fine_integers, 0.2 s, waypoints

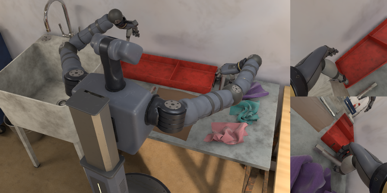R 664 -266 38, 16 18 -97, -16 98 15, 35, tips 15 22 124, 21 72 125, 4 72 125, -12 73 122, -28 75 109. L 560 244 235, 0 0 -100, -100 0 0, 96, tips 15 12 123, 21 -106 124, 4 -106 125, -13 -107 122, -28 -104 102. Base. Camera -632 -558 1141, 62 39 -68, 48 -87 -6
66410,-26564,3819,-2216,29481,2446,3526,1478,2169,12425,2081,7150,12530,429,7240,12522,-1221,7269,12161,-2794,7454,10940,56007,24435,23543,22223,-22201,-2,9600,1509,1201,12308,2107,-10566,12423,401,-10619,12530,-1251,-10691,12154,-2811,-10438,10221,0,0,0

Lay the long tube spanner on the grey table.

66404,-26480,3198,-2229,29476,2318,3569,1447,2158,12443,2084,7143,12533,428,7157,12476,-1224,7259,12162,-2783,7479,10940,56013,24426,23541,22226,-22202,3,9600,1510,1201,12308,2107,-10566,12423,401,-10619,12530,-1251,-10691,12154,-2811,-10438,10221,0,0,-2
